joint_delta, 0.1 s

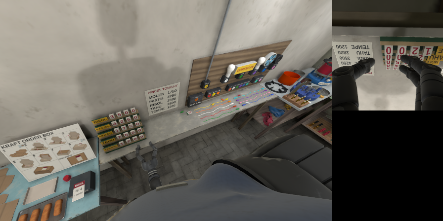R joints -9 20 -67 106 68 5 -82, 512 -4 66, 100 2 4, -2 100 5, 66, tips 0 -45 177, 15 43 178, -15 44 178. Torso joints 851. Base. Head -21 49. Camera 125 -32 884, 62 -23 -75, -36 -93 0

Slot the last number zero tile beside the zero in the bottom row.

R472508490523512525485503t500499500i500503500m500502500 B500500500
